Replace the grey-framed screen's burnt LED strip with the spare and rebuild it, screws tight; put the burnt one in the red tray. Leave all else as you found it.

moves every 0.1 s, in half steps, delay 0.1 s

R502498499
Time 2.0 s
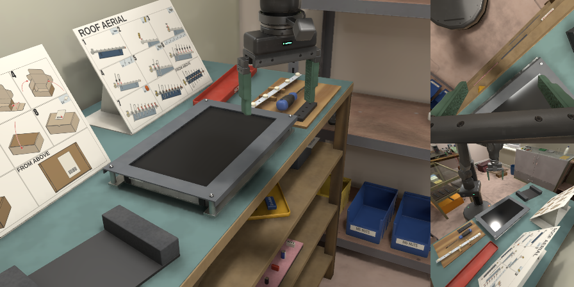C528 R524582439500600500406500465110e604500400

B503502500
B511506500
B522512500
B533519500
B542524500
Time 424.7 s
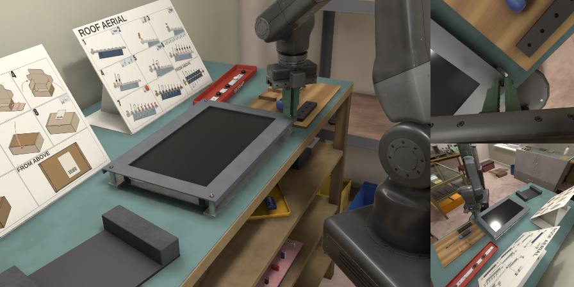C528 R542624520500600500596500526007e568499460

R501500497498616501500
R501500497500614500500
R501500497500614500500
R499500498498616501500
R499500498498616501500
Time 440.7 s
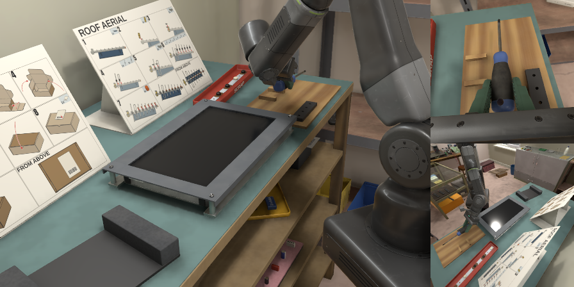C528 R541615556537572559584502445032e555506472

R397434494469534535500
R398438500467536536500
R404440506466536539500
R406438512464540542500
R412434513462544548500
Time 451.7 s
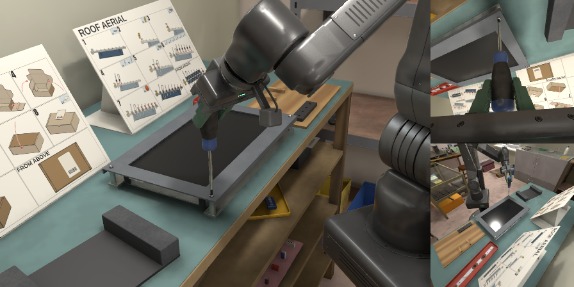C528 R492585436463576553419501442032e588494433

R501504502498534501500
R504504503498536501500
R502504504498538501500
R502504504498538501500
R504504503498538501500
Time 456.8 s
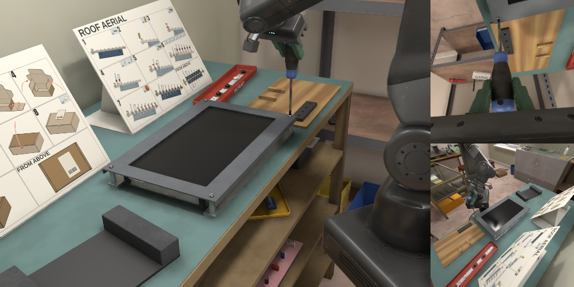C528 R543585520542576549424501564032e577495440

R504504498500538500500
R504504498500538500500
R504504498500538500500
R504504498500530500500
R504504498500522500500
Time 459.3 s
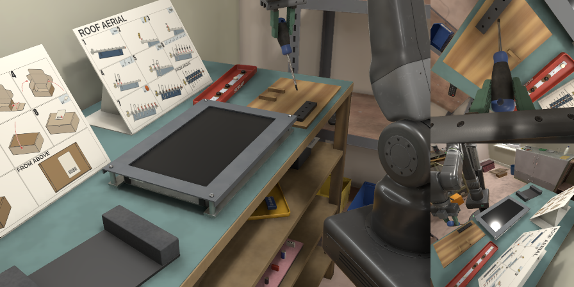C528 R541587568501599511408505462032e566505475

R453524527476430485500
R452526512480428479500
R454528500486428474500
R459530488489428472500
R469532480491430471500
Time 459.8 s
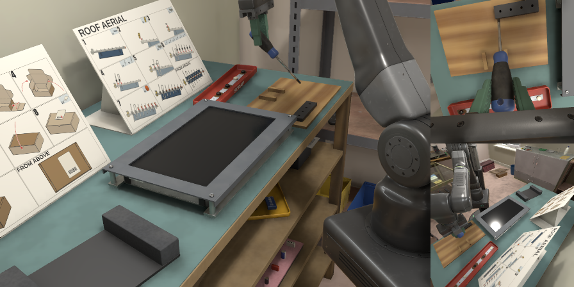C528 R528594574517598495452504413032e552518492

R481530474492432472500
R493530470492434472500
R508530464499434473500
R518534458508432473500
R535534456513430473500
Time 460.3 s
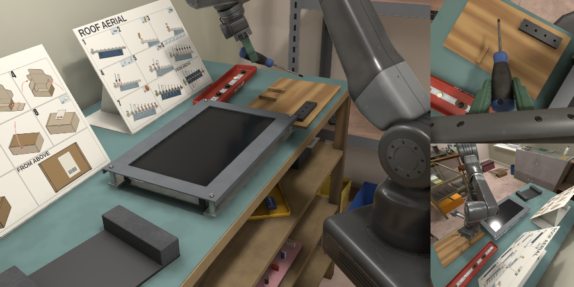C528 R524603567542590509515503401032e543519487

R548536458515428474500
R563538466517428473500
R572540473518432474500
R567546482514444479500
R553552490508458485500
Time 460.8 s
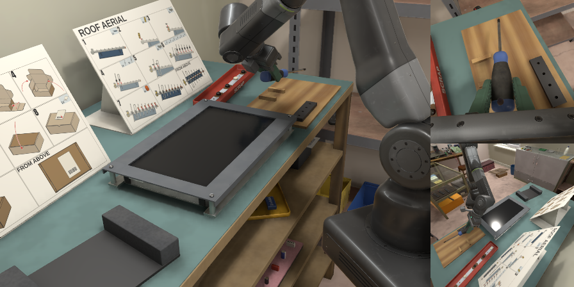C528 R538613558543574552574504433032e551508473

R531556495504476491500
R512554496
R504544498
R502530499
R502520499
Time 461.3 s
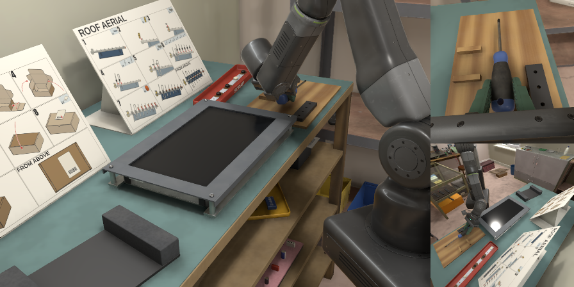C528 R545628556537569563586500450032e552511480

R502512499500498500510
R502506499
hold
hold
hold
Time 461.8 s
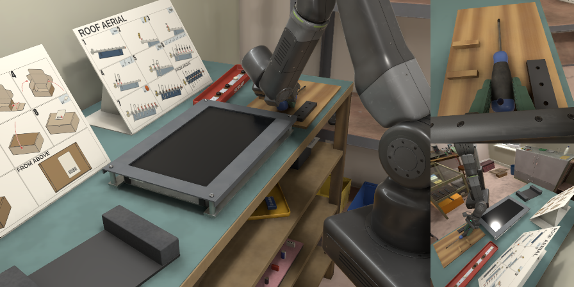C528 R545631556536569563587500450032e550513482

hold
hold
hold
R501474497
R501446497
R501424497
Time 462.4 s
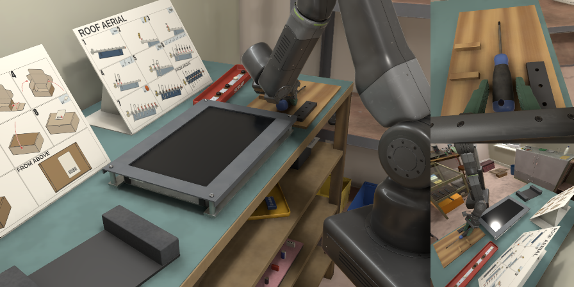C528 R545628556536569563587500450042e551512481

R500416500
R502414499
R502420499
R502442499
R502466499
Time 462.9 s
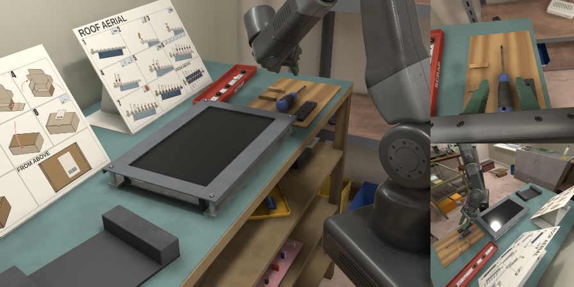C528 R545606556536569563587500451042e560503467

R502486499
hold
hold
hold
hold
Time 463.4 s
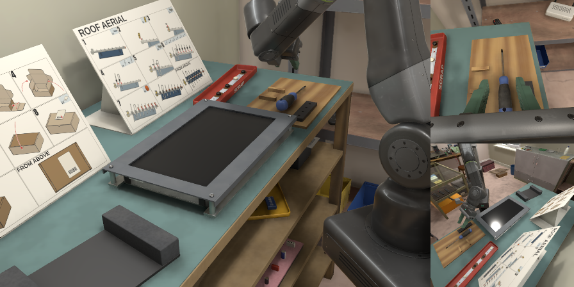C528 R545604556536569563587500450042e562502465

hold
hold
hold
hold
hold
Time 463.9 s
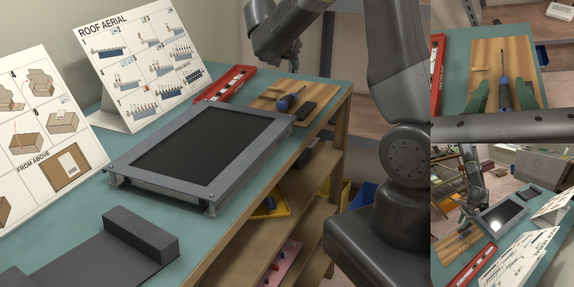C528 R545604556536569563587500450042e562502465

done
